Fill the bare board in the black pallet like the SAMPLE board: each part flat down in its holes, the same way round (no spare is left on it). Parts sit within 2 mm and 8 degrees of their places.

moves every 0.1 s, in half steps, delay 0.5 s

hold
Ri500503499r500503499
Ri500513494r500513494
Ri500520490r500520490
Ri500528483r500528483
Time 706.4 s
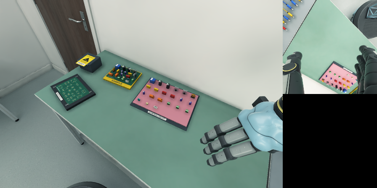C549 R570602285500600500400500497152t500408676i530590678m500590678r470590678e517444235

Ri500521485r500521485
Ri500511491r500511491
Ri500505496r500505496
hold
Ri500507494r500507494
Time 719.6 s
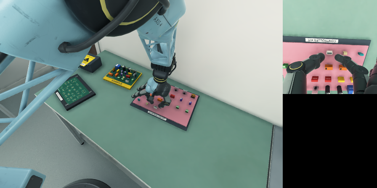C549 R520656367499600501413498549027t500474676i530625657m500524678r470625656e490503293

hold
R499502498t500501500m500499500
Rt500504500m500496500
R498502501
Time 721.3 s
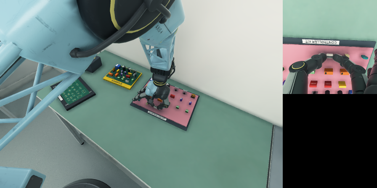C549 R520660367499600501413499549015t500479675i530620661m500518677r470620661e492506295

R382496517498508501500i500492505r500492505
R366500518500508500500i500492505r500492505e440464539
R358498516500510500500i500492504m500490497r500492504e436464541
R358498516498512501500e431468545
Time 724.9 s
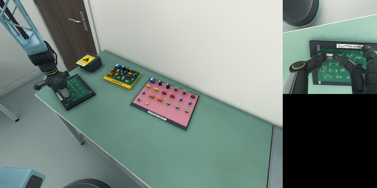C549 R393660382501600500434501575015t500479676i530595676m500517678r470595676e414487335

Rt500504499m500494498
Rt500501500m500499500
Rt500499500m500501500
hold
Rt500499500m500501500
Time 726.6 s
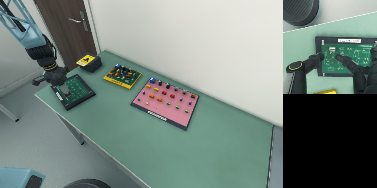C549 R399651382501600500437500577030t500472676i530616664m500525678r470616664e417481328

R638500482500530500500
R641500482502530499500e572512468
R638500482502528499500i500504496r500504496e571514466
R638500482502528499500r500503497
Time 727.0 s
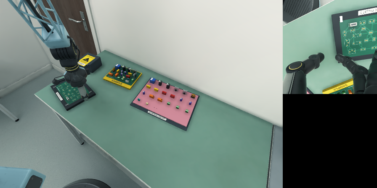C549 R426650378500600500453500588030t500472676i530622660m500525678r470622660e432480322

R638500482502528499500
R638500482502530499500
R640502481502530499500
R638500482502528499500r500503497
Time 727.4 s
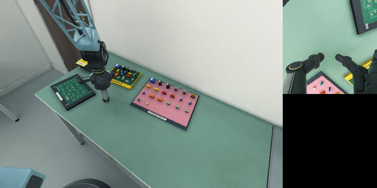C549 R456650374500600501474499597030t500472676i530622660m500525678r470622660e448482315

R637500483502528499500
R638500482502528499500
R638502482502528499500r500503497
R638500482502530499500
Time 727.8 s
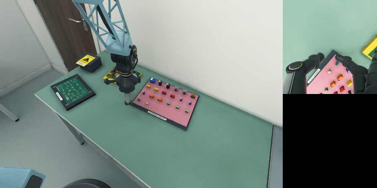C549 R487650370500600502496498600030t500472676i530622660m500525678r470621660e462486308

R637500483502530499500r500503497e555546481
R634500482502528499500r500503497
R625504483503526498500r500503497
R595508488502518496500r500507494
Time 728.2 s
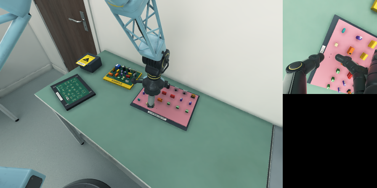C549 R518650366500600503518497598030t500472676i530622660m500525678r470620661e475493303

R561512491501512497500
R529510498r500508493
R512508500501502497500r500503497
hold
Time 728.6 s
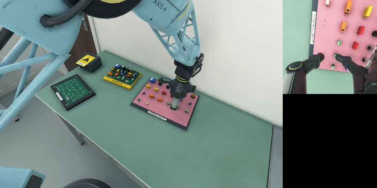C549 R548650362500600503539497592030t500472676i530622660m500525678r470618663e487504299

hold
hold
R497512499t500502500i500503497m500498500
R497524499500502500500t500505500m500495500
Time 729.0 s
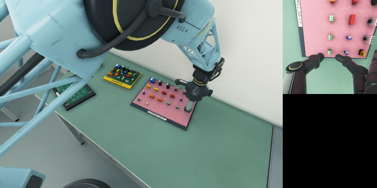C549 R563652360501600504549496587030t500472676i530622660m500525678r470624657e493512299

R497532499t500505500
R500530500t500501500m500499500
R500522500t500504499i500502498m500495499r500498502
R500514500t500501500i500504497m500499500r500500501
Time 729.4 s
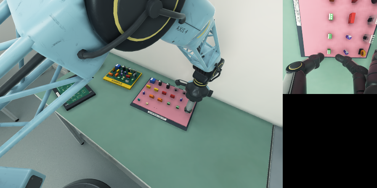C549 R564653360502600504549496587030t500472676i530622660m500525678r470625657e493512299

R498506501t500502499m500497499
R498502501t500505499i500501499m500494498r500498502
Rt500500501i500502498m500499500r500500499
Rt500502499i500499501m500497499r500499500
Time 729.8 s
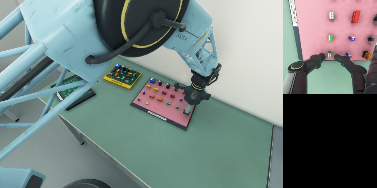C549 R563659360502600504550496587022t500476676i530621660m500521678r470625657e495515301

Rt500500501i500502499m500502502r500502498
Rt500503500m500498501
Rt500503501
Rt500504500m500495500
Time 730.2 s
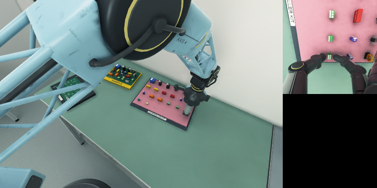C549 R563661360502600504550496587017t500478675i530623658m500518677r470624658e495516301

R500500500t500504500m500495500
Rt500505500m500499500
Rt500502499m500497498
R500500500t500504498i500497502m500492496r500499500
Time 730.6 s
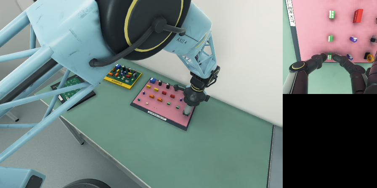C549 R563661360502600504550496587014t500480675i530625657m500517678r470620661e495516301

Rt500506497i500493506m500487495r500495504
R500496500i500491508r500493506
R500492500i500493506r500494504
R500484500i500494504m500489496r500495503
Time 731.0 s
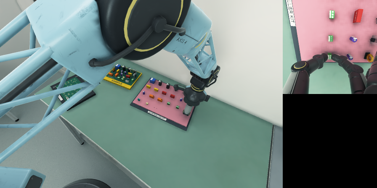C549 R563661360502600504550496587008t500483676i530624658m500514679r470622660e495516301

R497476499i500495503r500496503
R491460501i500497502r500492505
R479450504
R444462510500502500500i500503498r500497501
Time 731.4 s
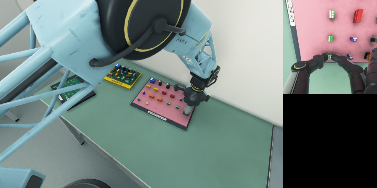C549 R563661360502600504550496587006t500484675i530616665m500513678r470614666e495516301

R409484514500506500500r500498501
R382494520498508501500r500496502
R365496523498506501500e439448523
R358500523500506500500
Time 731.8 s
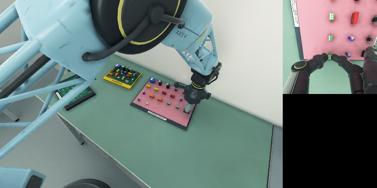C549 R563655360502600504550495587006t500483675i530605672m500513678r470608670e493512300

R357500522500508500500r500497501
R358500523499508503500
R358500523499508503500r500497501
R359498522498508501500r500497501
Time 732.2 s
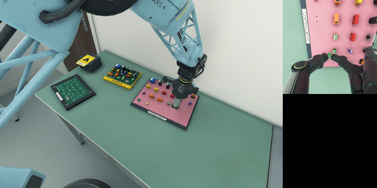C549 R545650363502600504553495585006t500483675i530605672m500513678r470603673e483501303

R358498523498506501500
R356500524499506503500
R359500522499508503500
R359500522498508501500
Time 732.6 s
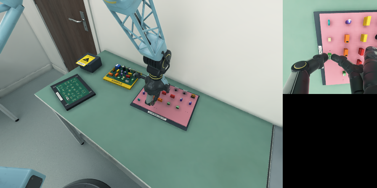C549 R513650368503600504557495582006t500483675i530605672m500513678r470598675e467490309

R358500523500508500500
R359500522498506501500
R364500522498506501500e427490519
R367498522501506502500
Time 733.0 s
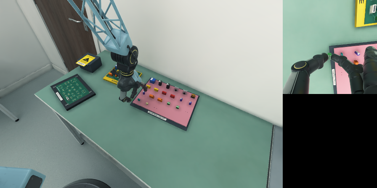C549 R482650373503600504562495578006t500483675i530605672m500513678r470595676e449484316

R370500520501506502500
R370500520498506501500
R371500522498506501500
R371502522501506502500
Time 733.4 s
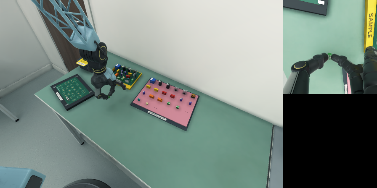C549 R451650378503600504567495574006t500483675i530605672m500513678r470595676e429480323

R370508520501508502500
R385518517500506500500
R413532513500504500500
R451534508
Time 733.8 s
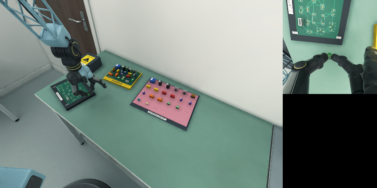C549 R422650383503600503570496571006t500483675i530605672m500513678r470595676e411479327

R479524504
R496512501
hold
hold
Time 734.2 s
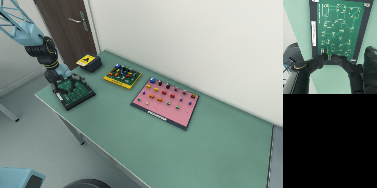C549 R394652387503600503574496567006t500483675i530605672m500513678r470595676e392481330

R500498500
hold
hold
hold
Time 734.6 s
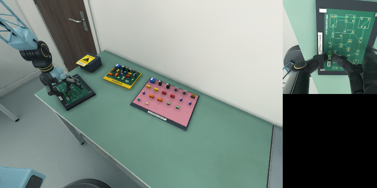C549 R388658388503600503575496566006t500483675i530605672m500513678r470595676e387485334

R500502500502502499500
R500504500
R499506498501500497500
R500506500
R498506501
R501506502
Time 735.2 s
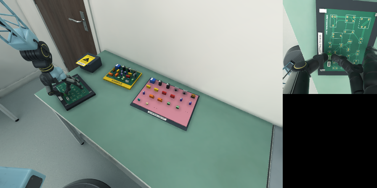C549 R388658388503600504575496566006t500483675i530605672m500513678r470595676e387485334

R502506499
R502506499
R500504500
R500502500
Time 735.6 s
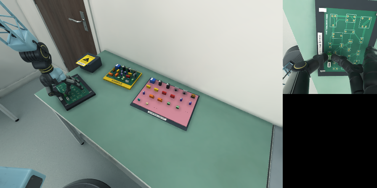C549 R387659388504600504575494566006t500483675i530605672m500513678r470595676e385486334

hold
hold
Rt500503499i500501499m500495498
Rt500499500i500501500m500499500
